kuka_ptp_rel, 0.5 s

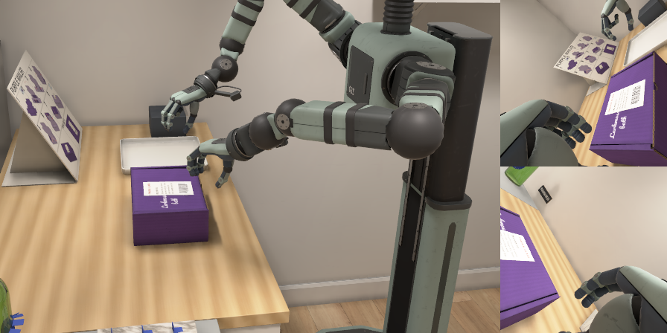R joints 135 7 -16 120 -44 30 -43, 533 -190 968, 31 14 -94, 86 38 34, 40, tips 12 13 104, 20 66 106, 5 65 105, -8 34 55. L joints 97 66 78 119 29 5 -87, 502 153 981, 21 -22 -95, -66 69 -31, 40, tips 13 -13 104, 18 -66 105, 3 -65 105, -11 -66 102. Torso joints 743. Base. Camera 691 1383 1530, -20 -90 -39, -98 20 3

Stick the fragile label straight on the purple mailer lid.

END
